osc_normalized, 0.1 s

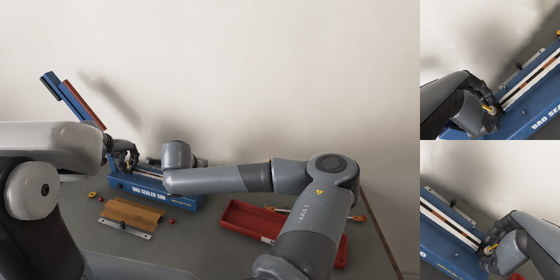R 543 8 96, 4 0 -100, 99 -15 4, 26, tips 17 26 123, 25 68 124, 6 68 124, -13 40 67. L 582 256 96, 5 3 -100, -97 22 -4, 26, tips 17 -26 123, 25 -68 124, 6 -68 125, -13 -40 67. Camera -59 -194 673, 82 19 -55, 22 -98 -2

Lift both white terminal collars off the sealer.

[0.000, 0.000, 0.000, 0.000, 0.000, 0.000, 0.65, 0.000, 0.000, 0.000, 0.000, 0.000, 0.000, 0.000, 0.000, 0.000, 0.000, 0.000, 0.000, 0.000, 0.000, 0.000, 0.000, 0.000, 0.000, 0.65, 0.000, 0.000, 0.000, 0.000, 0.000, 0.000, 0.000, 0.000, 0.000, 0.000, 0.000, 0.000]
